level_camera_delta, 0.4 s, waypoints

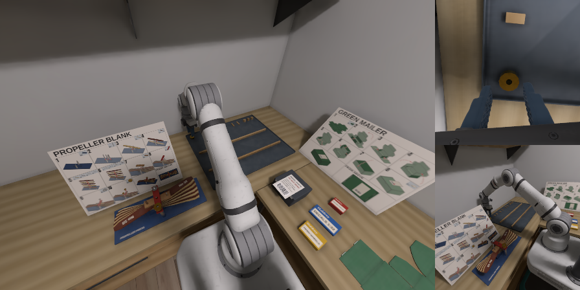R -170 606 708, 0 100 0, 60 0 -80, 38. Base. Camera 660, 0 71 70, 100 0 0

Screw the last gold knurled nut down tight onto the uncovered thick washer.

R501536499500500500500 B500500500
